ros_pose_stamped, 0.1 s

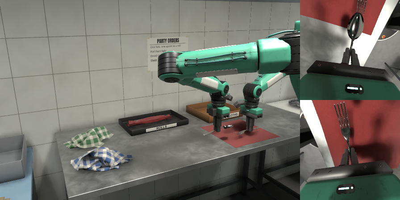R 449 -34 41, -1 -1 -100, 100 -1 -1, 7. L 460 188 82, 0 -1 -100, -100 1 0, 7. Base. Camera -411 1031 567, 85 -46 -27, -48 -88 -3
right_pose: {position: {x: 0.4489, y: -0.0345, z: 0.0409}, orientation: {x: -0.709, y: -0.705, z: 0.006, w: 0.002}}
right_gripper: {position: 0.0075}
left_pose: {position: {x: 0.4603, y: 0.1883, z: 0.0824}, orientation: {x: 0.703, y: -0.711, z: 0.002, w: 0.002}}
left_gripper: {position: 0.0072}
base: {forward: 0.0000, left: 0.0000, turn_left: 0.000}

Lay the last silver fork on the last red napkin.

right_pose: {position: {x: 0.4498, y: -0.0342, z: 0.0335}, orientation: {x: -0.709, y: -0.705, z: 0.006, w: 0.002}}
right_gripper: {position: 0.0054}
left_pose: {position: {x: 0.4603, y: 0.1883, z: 0.0825}, orientation: {x: 0.703, y: -0.711, z: 0.002, w: 0.002}}
left_gripper: {position: 0.0068}
